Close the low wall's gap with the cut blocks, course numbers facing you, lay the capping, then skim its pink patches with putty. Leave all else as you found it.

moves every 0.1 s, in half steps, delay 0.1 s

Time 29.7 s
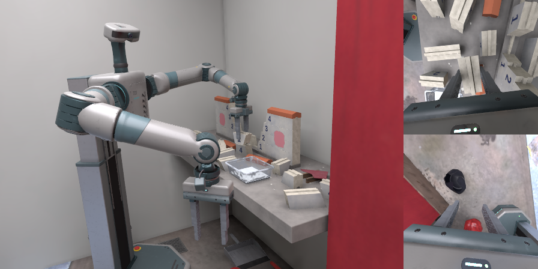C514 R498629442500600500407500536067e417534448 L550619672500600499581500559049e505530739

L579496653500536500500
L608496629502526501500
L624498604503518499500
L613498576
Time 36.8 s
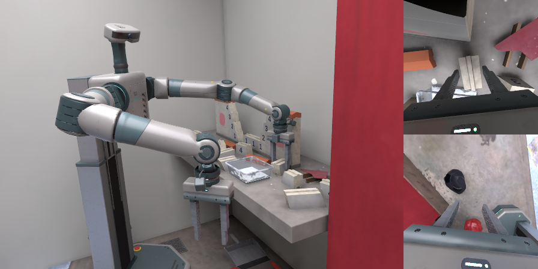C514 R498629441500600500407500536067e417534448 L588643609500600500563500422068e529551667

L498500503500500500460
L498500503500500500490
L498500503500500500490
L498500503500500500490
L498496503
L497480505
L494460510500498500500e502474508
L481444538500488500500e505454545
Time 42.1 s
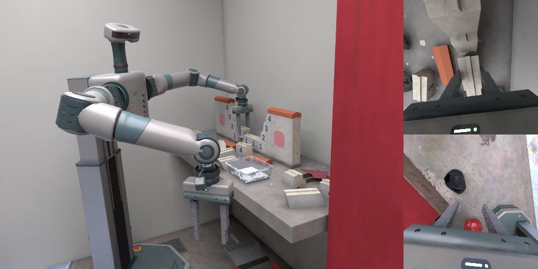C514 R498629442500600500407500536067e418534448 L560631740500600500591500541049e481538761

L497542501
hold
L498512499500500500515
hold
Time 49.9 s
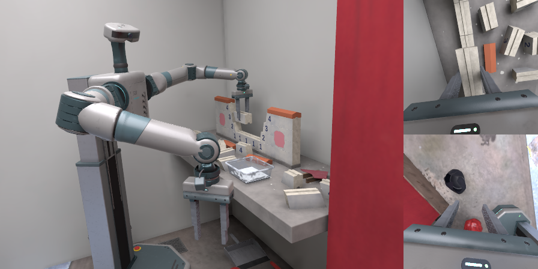C514 R498629442500600500407500536067e418534448 L560606740500600500408500460049e478529762

L497590505
L497580505
L496560502
L497540501
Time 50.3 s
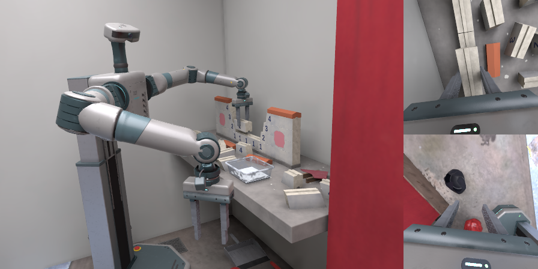C514 R498629442500600500407500536067e418534448 L560620741500600500409500459049e479533762

L497524501
L497512501501500498514
L497504501
hold
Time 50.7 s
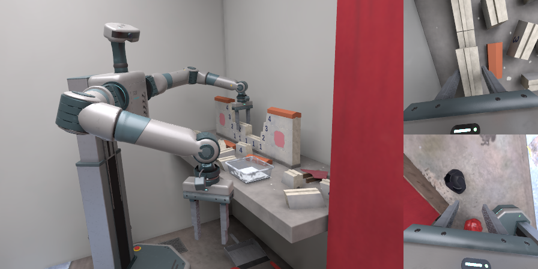C514 R498629442500600500407500536067e418534448 L560624741501600500409501459063e479535762

hold
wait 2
L498494499e505494496
L498478499e505486496
L498454499500500500504
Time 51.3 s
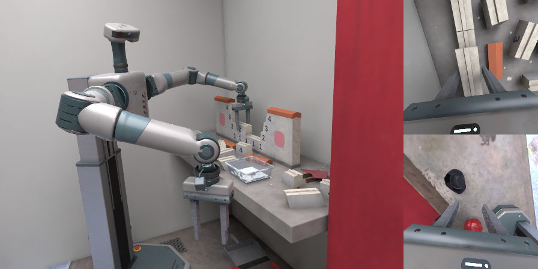C514 R498629442500600500407500536067e418534448 L560624741501600500409501459063e479535762

L494418499500504500500
L487394494497512501500
L467400482493540503500
L443430467490572505500
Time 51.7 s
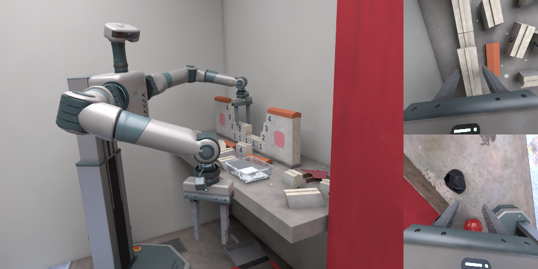C514 R498629442500600500407500536067e418534448 L559615740501600500408501461067e478532763

L419472452487604506500
L405506441484624507500
L396528437481636507500e467518519
L392538435480640509500e478514512
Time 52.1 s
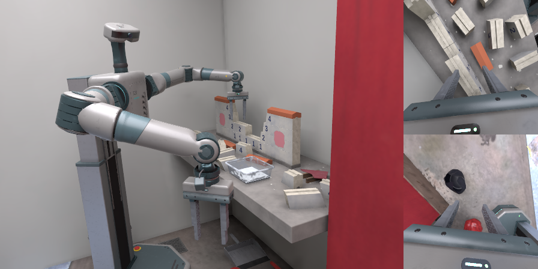C514 R498629442500600500407500536067e418534448 L550607734497600494400498505067e472532766

L391540437480640509500e482512510
L393540438480640509500e489514507
L394538443485634512500e504506498
L398536448490628515500
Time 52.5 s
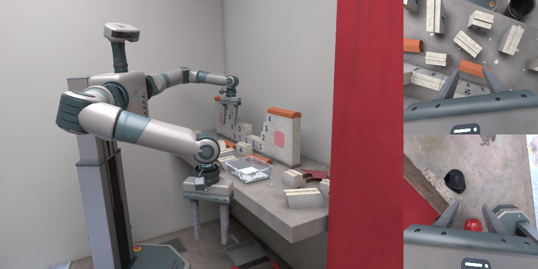C514 R498629442500600500407500536067e418534448 L534613724487599491429497571067e467535769

L399536451498628518500
L399536451502632520500
L396538451505638522500
L396540451505640522500e568494460
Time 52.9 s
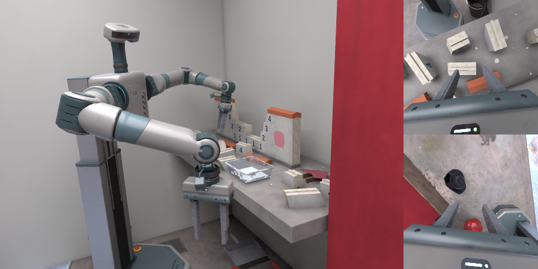C514 R498629442500600500407500536067e418534448 L519619716476597502491496599067e470535767

L398540452505640522500
L402538453506638520500
L415532459505620518500
L434524466505594515500
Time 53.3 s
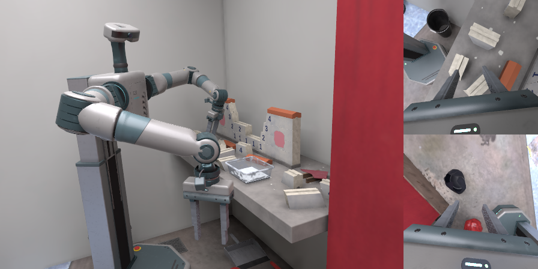C514 R498629442500600500407500536067e418534448 L504626708474593525561496579067e481534761

L457516478503560511500
hold
hold
hold
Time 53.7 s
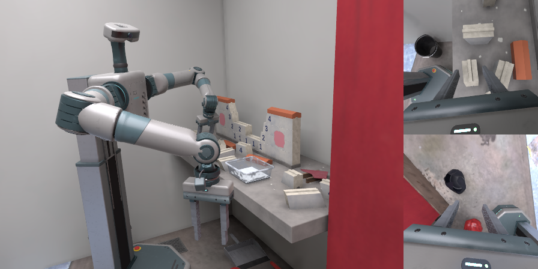C514 R498629442500600500407500536067e418534448 L496629704481591537588499547067e488536756

hold
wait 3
L498500503
hold
hold
